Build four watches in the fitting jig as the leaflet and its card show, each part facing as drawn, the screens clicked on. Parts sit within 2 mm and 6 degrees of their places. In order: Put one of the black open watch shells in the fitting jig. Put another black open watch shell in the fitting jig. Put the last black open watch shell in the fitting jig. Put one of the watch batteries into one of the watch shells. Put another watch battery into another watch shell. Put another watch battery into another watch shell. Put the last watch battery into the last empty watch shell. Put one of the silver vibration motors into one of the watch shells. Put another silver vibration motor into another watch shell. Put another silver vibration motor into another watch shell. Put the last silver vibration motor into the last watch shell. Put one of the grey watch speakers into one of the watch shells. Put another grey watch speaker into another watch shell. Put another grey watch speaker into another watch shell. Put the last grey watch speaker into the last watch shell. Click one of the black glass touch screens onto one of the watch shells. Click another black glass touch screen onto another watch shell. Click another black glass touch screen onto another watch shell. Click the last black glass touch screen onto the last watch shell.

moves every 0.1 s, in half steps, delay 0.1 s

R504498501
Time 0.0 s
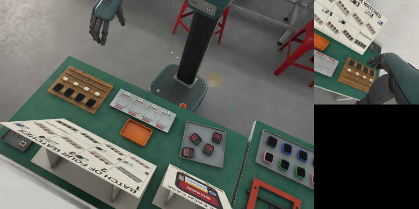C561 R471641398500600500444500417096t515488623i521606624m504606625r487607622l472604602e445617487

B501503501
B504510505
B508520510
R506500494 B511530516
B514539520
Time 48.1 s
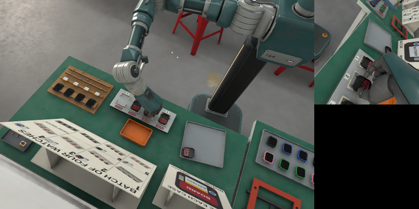C561 R510697351496600499590503456015t515525625i515566626m507544573r490541565l479539558e509628435

R509506497501496503500
R507508498501496503500
R504508499t500502499
R504506501t500500499i500502500m499500502r500500502l500500501
R502498501t499498500i499504500
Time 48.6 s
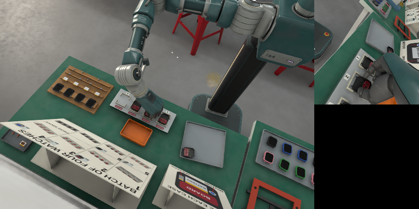C561 R511699350495600499591505458014t515526625i516565626m507544573r490541565l479539558e509628433

R502498501
Rt500499500
hold
hold
Rt500501500
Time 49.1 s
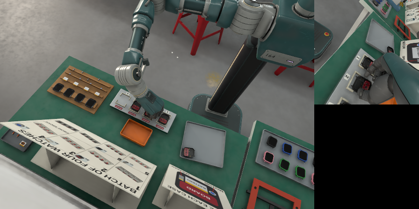C561 R511699350495600499591505458017t515524624i515569626m506544575r490541566l478539559e509628433

hold
hold
R502494501
R501488503t500498500i500503500
R499488504500504494500t500492500i500508500
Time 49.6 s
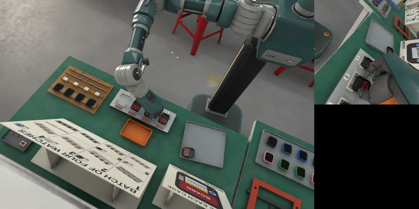C561 R511698350495600499591505458017t515525624i515569626m506544575r490541566l478539559e509628433

R496490505501506490500t500490500i500509500
R494494506
R494496505501502498500
R499496504
hold
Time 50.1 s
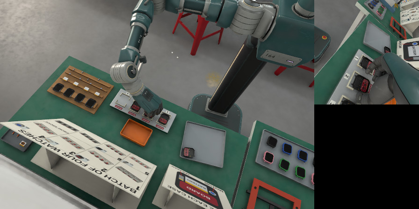C561 R509696351500600500590500456031t515515624i515578626m506544575r490541566l478539559e509628434

hold
R504500501
R502506501500498500500
R503512499500496500500
R503514499500496500500
R502512501500496500500
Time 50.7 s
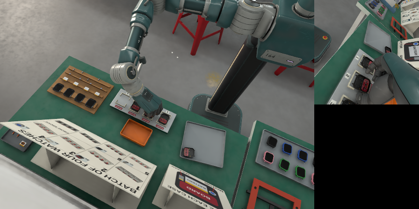C561 R509698351500600500590500457032t515515624i515578626m506544575r490541566l478539559e509628433

R502510501
R502506501
hold
hold
Rt500504500i500497500
Rt500506500i500494500
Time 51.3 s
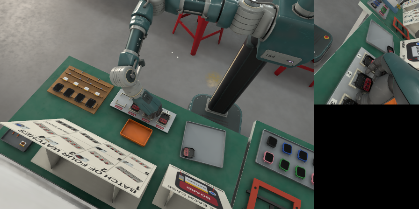C561 R509700351500600500591500458031t515515624i515578626m506544575r490541566l478539559e508628431

Rt500506500
Rt500505500i500494500
Rt500504500i500495500
Rt500500499i500498500
Rt500504499i500494499m500500499r500500499
Rt501508499i501490498m500500497r500500497l501500497
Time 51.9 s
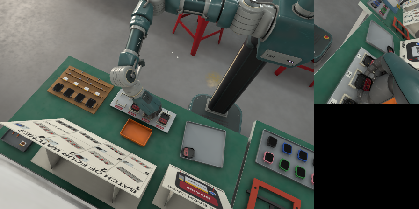C561 R509700351500600500591500458022t515521624i515572626m506544575r490541566l478539559e508628431

Rt501508499
Rt501509499i501490498m500500497r500500497
Rm500500497r500500497l501501498
Rm500500497l501501498
Rm500500497r500500497l500500498
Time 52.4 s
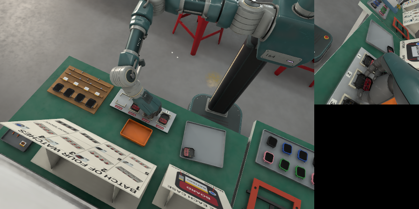C561 R509700351500600500591500458020t515522624i515571626m506544570r490541562l479539556e508628431

Rm500500497l500500498
R505498504500504500500m500500497r500500497l500500498
R506498506499510502500
R506502506m500500497r500501497l500501498
R503506503
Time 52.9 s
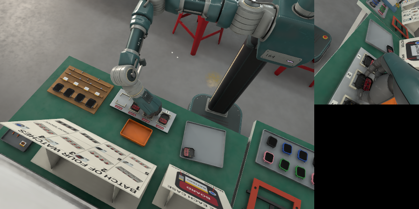C561 R509700351499600500589500455020t515522624i515571626m506544566r490540559l479540553e509628433

R502506501
R502498501m500501499r499501499l500501499
hold
hold
hold
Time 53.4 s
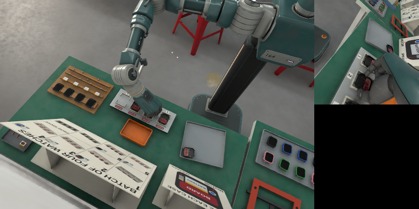C561 R510700352499600500589501454021t515522624i515571626m506545563r490542556l478542551e509628433

hold
hold
R502500501
hold
hold
R503500503
hold
hold
R502500501
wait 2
Rt500507499i501493499r500501500
Rt500502500i500498500
Rt500499500i500501500r500499500
Rt500499500i500501500r500499500
Rt500498500i500502500
Rt500498500i500503500
Rt500495500i500506500m500500502r500500501l500499501
Rt500496500i500506500m500499505r500498503l500499503
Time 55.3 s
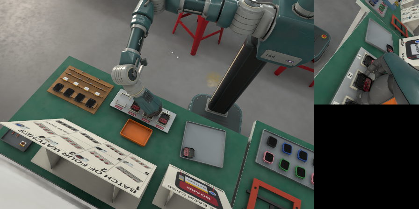C561 R510700352499600500589501454025t515519625i515573626m506545563r490541556l478542551e509628433

Rt500498500i500506500m500500506r500499506l501497504
Rm500500506r500499504l501499505
Rm500500506r500500503
R504494501m500499505r500500502l500500502
R504488501r500500502l500500502
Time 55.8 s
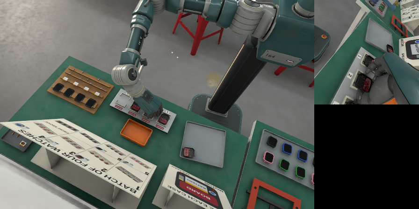C561 R510700352499600500589501454030t515516625i515579625m506544572r490540562l479540556e509628433

R502476501i500499500r500500502
R502470501i500498500r500500502l500500502
R508474494500496500500r500500502
R517480486500490500500
R527486473500478500500i500499500l501500501
